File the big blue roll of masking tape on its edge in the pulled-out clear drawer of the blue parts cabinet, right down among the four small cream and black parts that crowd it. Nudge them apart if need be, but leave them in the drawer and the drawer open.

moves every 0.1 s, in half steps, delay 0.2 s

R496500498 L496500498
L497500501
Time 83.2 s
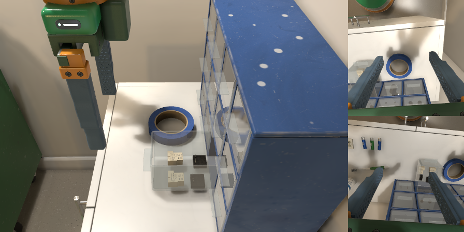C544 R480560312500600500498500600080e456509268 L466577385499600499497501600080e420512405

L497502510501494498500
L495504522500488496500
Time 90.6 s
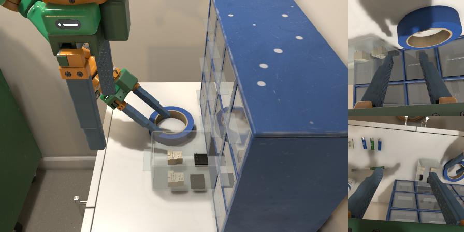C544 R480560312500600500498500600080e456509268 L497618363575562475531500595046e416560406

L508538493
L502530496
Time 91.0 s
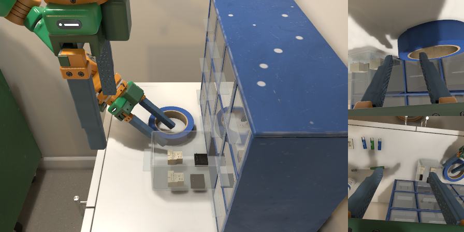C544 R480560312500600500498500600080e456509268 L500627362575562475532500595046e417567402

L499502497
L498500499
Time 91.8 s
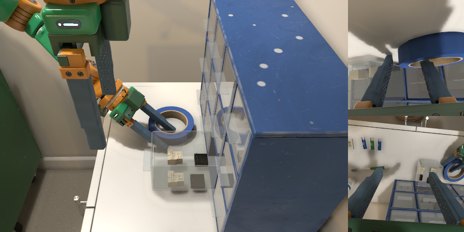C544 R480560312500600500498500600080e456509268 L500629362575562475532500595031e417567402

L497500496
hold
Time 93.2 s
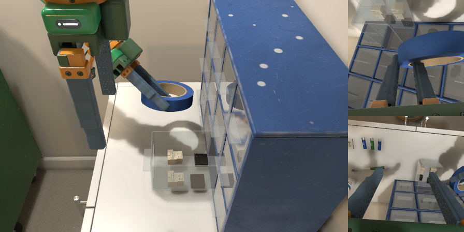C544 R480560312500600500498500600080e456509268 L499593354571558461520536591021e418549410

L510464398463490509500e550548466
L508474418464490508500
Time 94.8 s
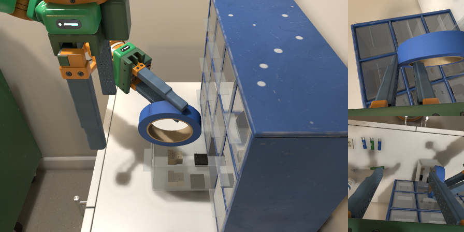C544 R480560312500600500498500600080e456509268 L505583337575524439480597512021e418564404

L500498504486496504500
L498498499
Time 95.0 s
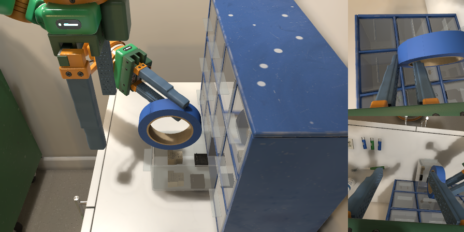C544 R480560312500600500498500600080e456509268 L505582338576519438476597501021e417565404

hold
hold
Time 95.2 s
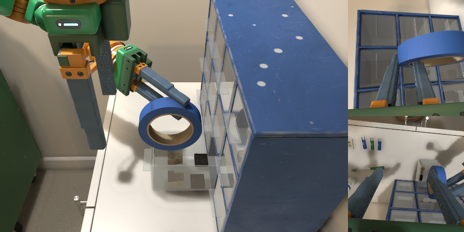C544 R480560312500600500498500600080e456509268 L506582338577519438476597499021e417564404

hold
hold
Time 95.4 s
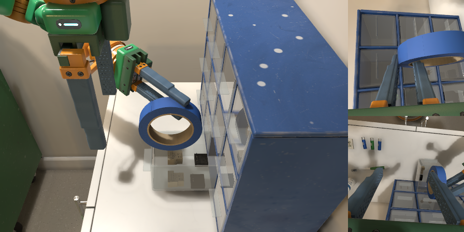C544 R480560312500600500498500600080e456509268 L506582338577519438476597500021e417565404

L496498495
hold
hold
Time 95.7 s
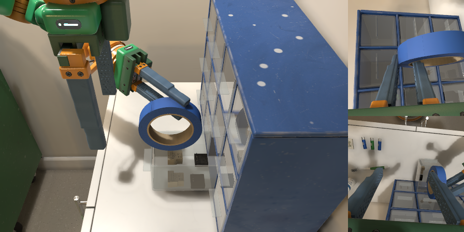C544 R480560312500600500498500600080e456509268 L506582338577519438476597500021e417565404

hold
L512524500501498503500
L526546503500498504500
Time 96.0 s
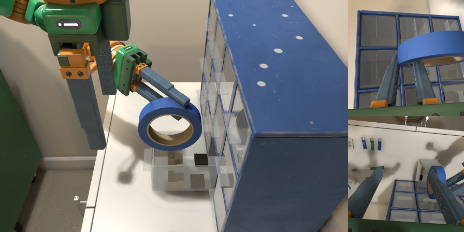C544 R480560312500600500498500600080e456509268 L506582338577519438476597500021e417565403

L530554503499498506500
L525550504500498509500
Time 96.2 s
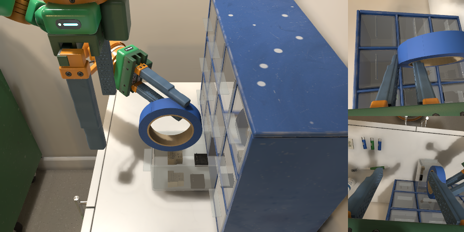C544 R480560312500600500498500600080e456509268 L507585338577520439475597499021e420565402

L517544502501498510500
L508536502501498510500
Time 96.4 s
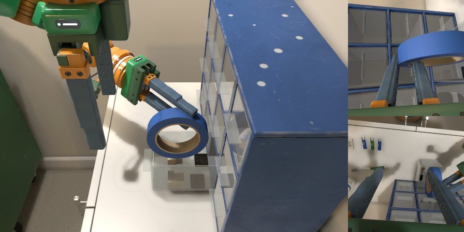C544 R480560312500600500498500600080e456509268 L511591338576521439473596499021e424564402

L502520501
hold
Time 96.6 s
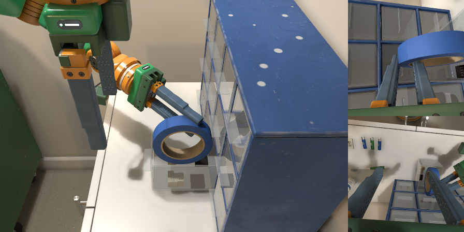C544 R480560312500600500498500600080e456509268 L512596338576524439469595499021e426564401

L497500496
hold
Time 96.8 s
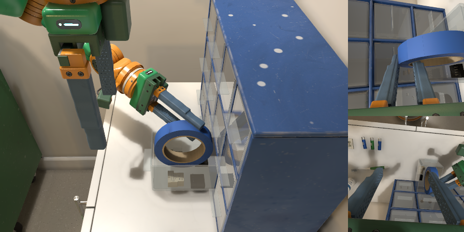C544 R480560312500600500498500600080e456509268 L513598339575525439467595499021e427564401

L497500496501500503500
L497506496499500511500
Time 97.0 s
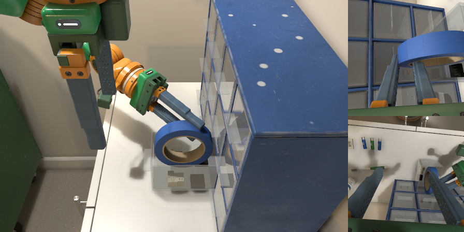C544 R480560312500600500498500600080e456509268 L513598338575525439467595499021e427564401

L499514493498500520500
L503522490498502529500
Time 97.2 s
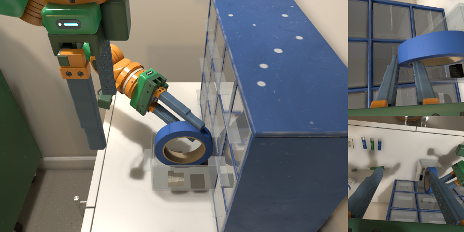C544 R480560312500600500498500600080e456509268 L513598338575527439466594499021e428563401

L504526493498502533500
L502524496499500531500
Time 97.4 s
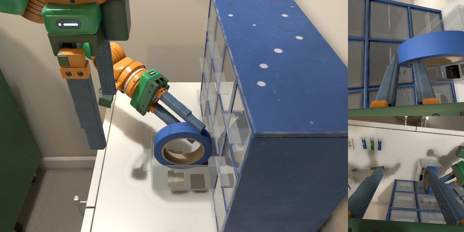C544 R480560312500600500498500600080e456509268 L513600338572532439458591499021e432559401

L504518497500498525500
L500516496500498521500
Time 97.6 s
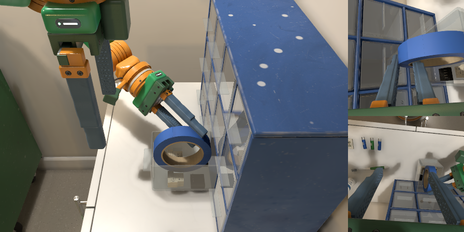C544 R480560313500600500498500600080e456509268 L514603338567540438447585499021e437552400

L499514497500500516500
L496510498500500500500
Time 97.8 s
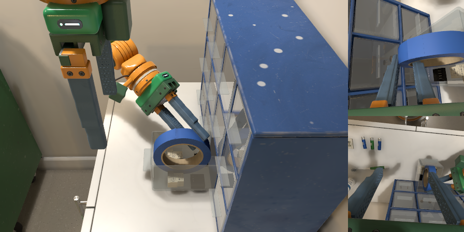C544 R480560312500600500498500600080e456509268 L515605338564546438440580499021e441548399

L493506501501498485500
L492504502501498485500
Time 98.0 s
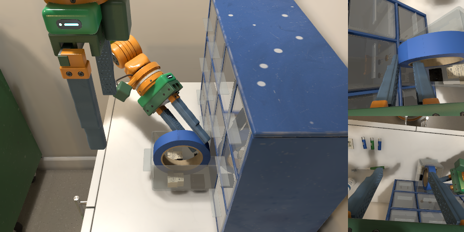C544 R480560312500600500498500600080e456509268 L515606338561549438437577499021e443546398

hold
hold
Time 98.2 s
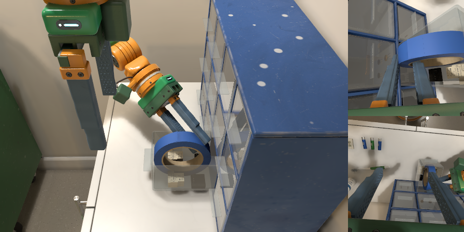C544 R480560312500600500498500600080e456509268 L514607338565545439442581498021e439552399

hold
L497500496500500496500
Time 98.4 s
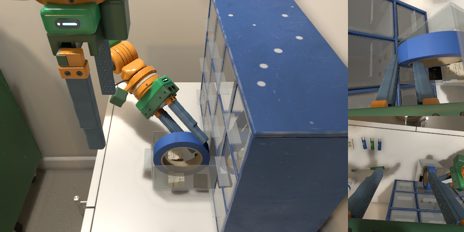C544 R480560312500600500498500600080e456509268 L514607338566544439443582499021e439552399

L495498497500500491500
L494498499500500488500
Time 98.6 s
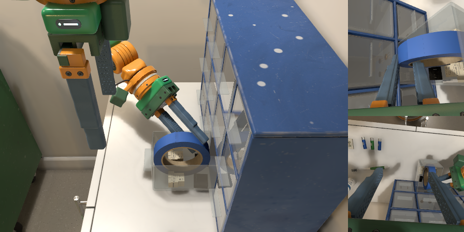C544 R480560312500600500498500600080e456509268 L514607338566544439443582499021e439553399

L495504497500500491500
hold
